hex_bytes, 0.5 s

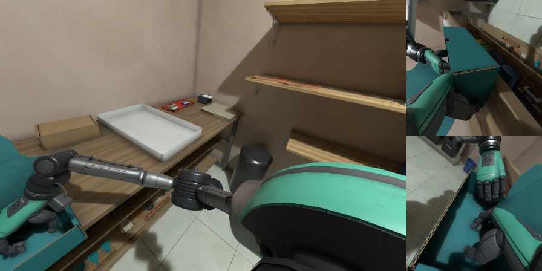R -388 456 160, -4 100 2, -67 -1 -74, 41, tips 15 20 124, 21 75 125, 4 76 125, -12 77 121, -27 79 109. L -487 443 49, -65 64 42, -57 -4 -82, 7, tips 14 -38 124, 21 -59 125, 4 -60 125, -13 -60 121, -28 -58 110. Base. Head -46 26. Camera 1295, 6 52 85, 99 -11 0

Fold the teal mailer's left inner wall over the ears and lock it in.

8627A436F79475B82C40A7FD72F8018008B18007FF8B08018008978007FF8A07F3825801824800800800FFF8037E07F480180F7FF80080F7F4800800800800800800800800800800800
